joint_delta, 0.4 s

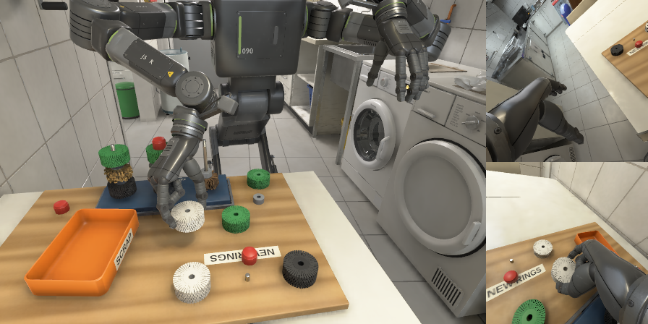R joints 98 42 -114 93 48 -68 129, 612 -267 86, 27 19 -94, 57 -82 0, 32, tips 15 15 124, 15 80 125, 7 45 63, -10 42 56, -22 41 51. L joints 81 47 -57 119 59 -99 60, 482 184 258, 0 0 -100, -100 0 0, 96, tips 15 12 123, 21 -106 124, 4 -106 125, -13 -107 122, -28 -104 102. Torso joints 251. Base. Camera 1025 -252 421, -85 18 -49, 20 98 1

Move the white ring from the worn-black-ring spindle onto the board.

R444480489463451535539485t502515498i501485498m500500501r500500500l501499501 L501500501501501499500500
